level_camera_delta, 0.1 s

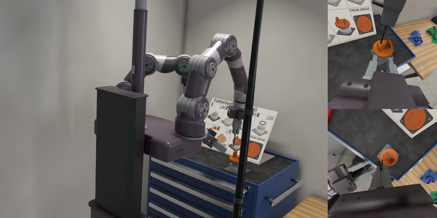R 375 497 1671, -2 100 10, 99 1 11, 4. L 314 582 1655, 80 56 21, 23 3 -97, 30. Base. Camera 701, 1 24 97, 100 -6 0

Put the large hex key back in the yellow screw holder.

R477495498508537507496 L500487512514509471500
